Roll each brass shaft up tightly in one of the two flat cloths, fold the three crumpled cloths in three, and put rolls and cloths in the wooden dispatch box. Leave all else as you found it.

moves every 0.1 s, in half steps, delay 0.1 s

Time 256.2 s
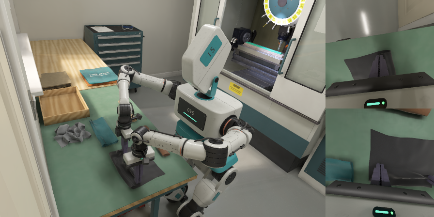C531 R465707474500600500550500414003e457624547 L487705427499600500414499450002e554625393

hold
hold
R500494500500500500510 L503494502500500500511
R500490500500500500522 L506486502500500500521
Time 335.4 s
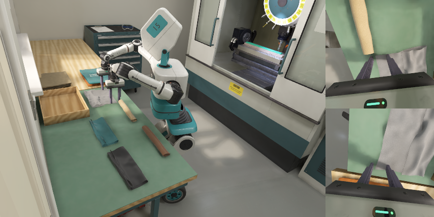C531 R399708663498600499417498444048e456627712 L427708611498600499412498453049e455618545

hold
hold
R500502500500500500495 L502504502500500498495
R498502498 L500504500
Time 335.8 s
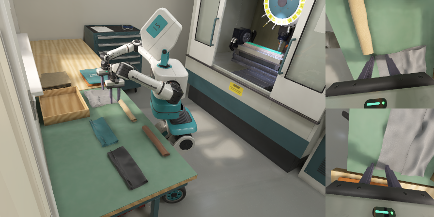C531 R399708663498600499417498444042e456628712 L427708611497600499412497453042e455618545

R495502497500500500495 L498504498500500500493
R495502497
R495502497500500500495 L498504498500500498496
R493504497 L495504497
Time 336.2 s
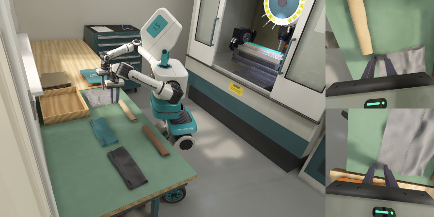C531 R399708663498600499417497444032e456627712 L426708610497600498412497453031e455618545

R495502497498502500496 L495504497500500500495
R493502495 L493504495
R493504497500500500495 L495504497500500500495
R493504497 L493504495
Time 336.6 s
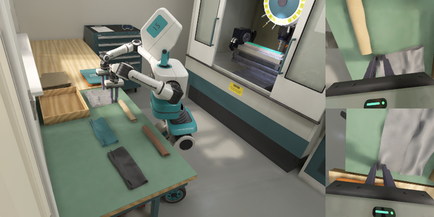C531 R398708662497600498417497445022e455627711 L425708610497600498412497453021e455618545

R495504497498500502492 L495504497500500500492
R493504495498500502492 L493504495498500502492
R493504497498500502495 L495504497498500502495
R491504494 L491504495498500502500
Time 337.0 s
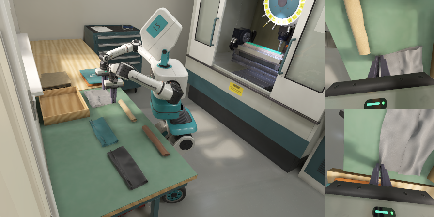C531 R397708661496600498417496444007e455627711 L424708609496600498412496453007e455618545

R491504494498500502500 L489504494498500502500
R491504494 L491504494
L493504493
hold
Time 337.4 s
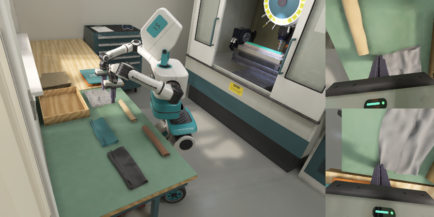C531 R395708660495600497417494444003e454627711 L423708609495600498412494453003e455618545

R496504499 L495504497
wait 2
R496502499 L498502498
R496500499
R496496499e500492498 L497498496
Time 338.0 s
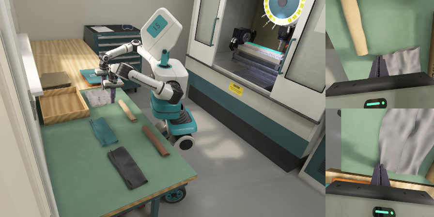C531 R395708660495600497417494444003e454627710 L422708609495600498412494453003e455619545

R496492499 L495494497
R496490499 L498490498
R498488498 L498488500
R497486496 L496486499502500500500
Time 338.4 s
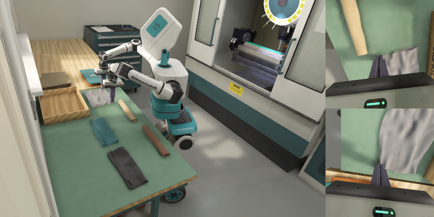C531 R394706660495600497417494444003e454626710 L422706608495600497412494453002e455618544

R495484497502500500500 L495486497
R491482495502500498500 L495482495e506488497
R491480494 L493480495502500498500e506488497
R491478494502500498500 L491480495e501496494
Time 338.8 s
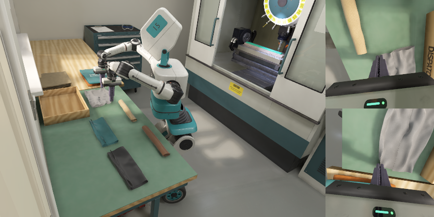C531 R393703659496600497417495444003e453625708 L421703607495600498412495453002e456616543

R488478492502502498500 L489480494502500498500e499500492
R484480491502502498500 L484482491504498497500e498500490
R480482489503502495500 L482482489504498497500
R478484488503502495500 L482484489503500495500
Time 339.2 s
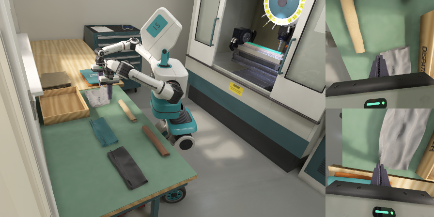C531 R390698657498600499416498445003e451623705 L418698606497600501412498452002e456615541

R477486486503502495500 L479488487503500495500
R475490484503502495500 L477492486503498495500
R474494482503502495500 L475494486505498495500
R473498485503502495500 L475496486505500495500
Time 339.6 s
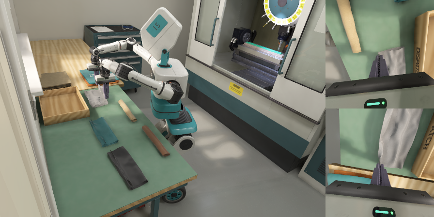C531 R384695654502600501415503447003e445621697 L413696603501600503413502452002e455617540

R473500485503502495500 L477500486503500495500
R473502485503502495500 L475504486503498495500
R473504485503502495500 L475506486503498495500
R475508484503502495500 L477508486503500495500
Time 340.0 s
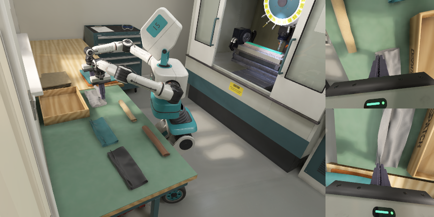C531 R378695650507600504415508448003e439622687 L407696599505600507413508451002e454621539

R477510484503500495500 L479508487503500495500
R479512487503500495500 L480512489504498497500
R480516489504502497500 L482514489504498497500
R482518491 L484516489
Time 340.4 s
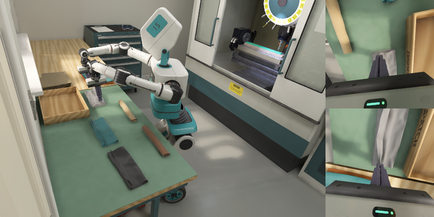C531 R373697647511599506415512449003e434625677 L403698597508599510414512451002e452625539

R484516491502502500500 L486514490502500498500
R486516492 L489514494
R488516492 L489514494
R491516494 L491514495e502504502
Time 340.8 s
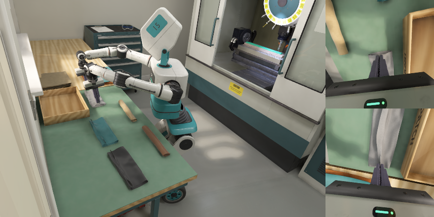C531 R370701645512599507414513450003e432629670 L400701595510599511414514451002e451629540

R491512495 L493512497
R494510499 L495508497
L498506498502500500500
R500502500502500498500
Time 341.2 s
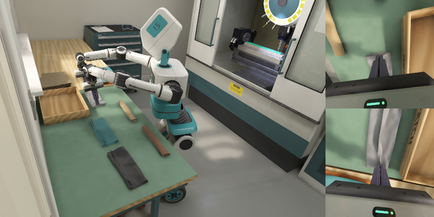C531 R369704644511599507414513450003e431632667 L399704594510599511414514451002e451631541

hold
hold
R500500500
hold
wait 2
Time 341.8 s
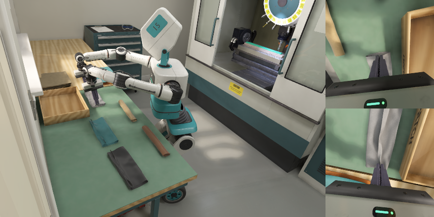C531 R369704644512599507414514450003e431632666 L398704594510599512414514451002e451631540

hold
R500498500500500500510 L500498500500500500510
R500496500500500500519 L500496500500500500519
R498494498498500502500 L500494498498500502500
R496494499497500505530 L497494496499500504516
R496494499 L495496497499500504500
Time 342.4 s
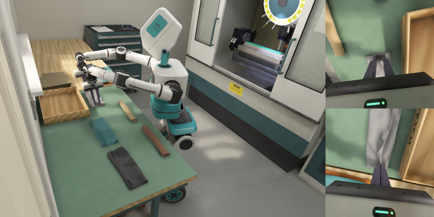C531 R368703644511599506414513450008e431632666 L398703594509599511414513451031e451630540

R495496497498500502525 L493496497496500503511
R495496495499500504500 L493494497496498503500
R496494499497502505500 L496494499499500504500
R495494497497500505500 L495494497499500504500
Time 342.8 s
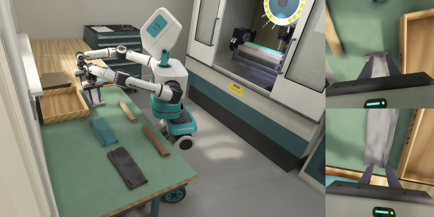C531 R367702644508600505414510450044e431631668 L397702593506599509414510450044e451629540

R495494497 L495494497497500505500
R498494500498500502500 L498494498
R500494502 L502494500498500502500
R503490504497500505500 L505490503496500503500
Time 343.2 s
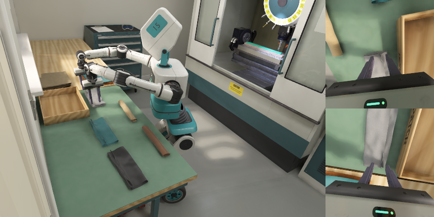C531 R366700643506600503414507450044e432630670 L396700593503600508413506450044e452627540

R506484501497500507500 L505486503497500505500
R507482503497500507500e513476528 L507484503495500505500
R507484503497500505500 L507484503495500505500
R505488503496500503500 L505488503
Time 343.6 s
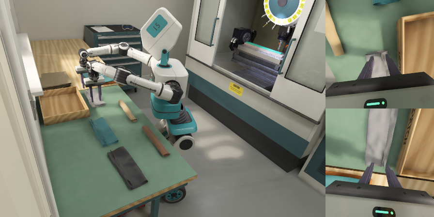C531 R368697644501600501414502450044e434626675 L398697593499600504413502450044e453624539

R505494503 L500492502498500502500
L500498500
hold
hold
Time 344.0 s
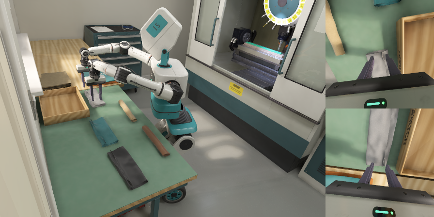C531 R368696644500600500413500450044e435624678 L398696594498600503413500450044e453622540

hold
R500500500500504500500 L500500500500496500500
R500500500500510500500 L502500500500490500500
R500500500500518500500 L502500502500482498500e505494503
R502498502498524500500 L500500502502476498503
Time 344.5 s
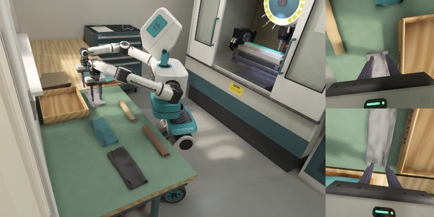C531 R368696644500600500412500453044e435624678 L398696594498600503415500447044e453622539

R502500502498530500500 L500500502502470500500
R502500502500536500500 L502500502500464500500
R502500502500536498500 L504500501500464498500
R502500502500536498503 L504500501502464498500e504490501
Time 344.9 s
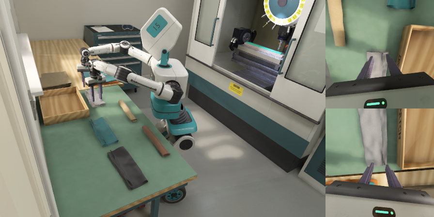C531 R369696645500600499403500475044e436624679 L398696594498600503430501429047e454621540

R502502502500536498500 L502500500502464500500
R502500502498536498500 L502500502502464500500
R502500502498536500500 L502500502502464498500
R504502501500536500500 L502500502500464498503
